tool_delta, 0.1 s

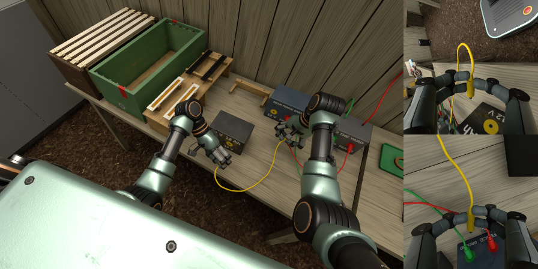R 321 651 394, -12 98 12, -66 -18 73, 5, tips 0 -12 128, 12 8 130, -12 11 130. L 74 648 284, 50 72 -49, -49 70 52, 5, tips 0 12 127, 12 -9 130, -12 -11 131. Base. Camera 713, 0 84 54, 100 0 0

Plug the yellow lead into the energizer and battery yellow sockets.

R500500500500500500495t500522482i500480487m500480487 L500500500500500500495t500479484i500519487m500522485 B501498505
